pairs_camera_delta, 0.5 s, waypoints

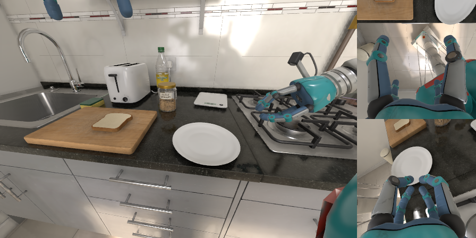R 226 -19 327, -79 41 45, 61 55 56, 20, tips 0 -17 123, 16 0 123, 0 16 123, -16 0 123. L -125 -120 115, 0 88 48, 80 -29 53, 126, tips 0 73 123, 73 0 123, 0 -73 123, -73 0 123. Camera 255, 0 -88 -48

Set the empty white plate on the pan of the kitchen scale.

R: position x=+0 y=+47 z=-2 rotation rx=+19.7 ry=-11.4 rz=-3.2 grip=+1 thumb thumb_x=+0 thumb_y=+0 thumb_z=+0 index index_x=+1 index_y=+0 index_z=+0 middle middle_x=+0 middle_y=+1 middle_z=+0 ring ring_x=-1 ring_y=+0 ring_z=+0 | L: position x=+0 y=+0 z=+0
